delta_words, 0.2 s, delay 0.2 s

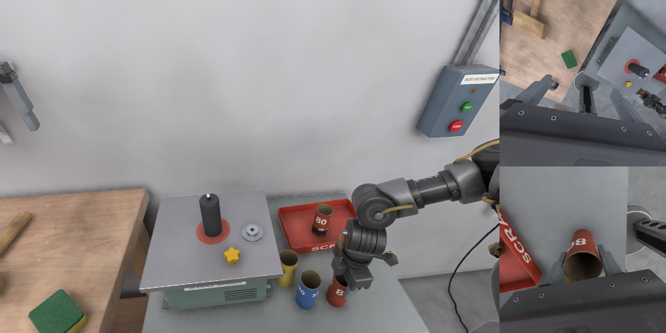R 257 665 340, 0 100 0, 14 0 -99, 54. L -389 171 315, 0 100 0, 93 0 37, 110. Base. Camera 753, 0 61 79, 100 0 0

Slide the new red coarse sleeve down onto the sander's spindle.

R up 67 close 1 L right 0 B500500500
